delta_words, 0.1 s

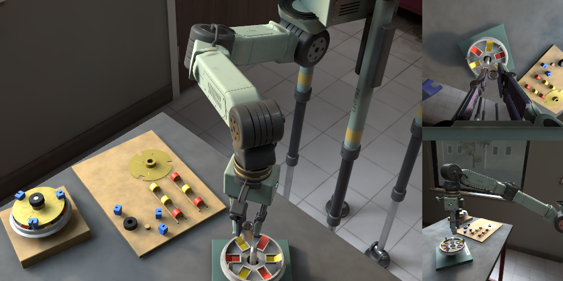R 67 806 637, 0 100 1, -94 0 35, 20. Base. Camera 1780, 0 68 73, 100 0 0

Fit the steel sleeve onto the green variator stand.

R right 11 down 2 near 10 tipaway 0 close 20 B500500500
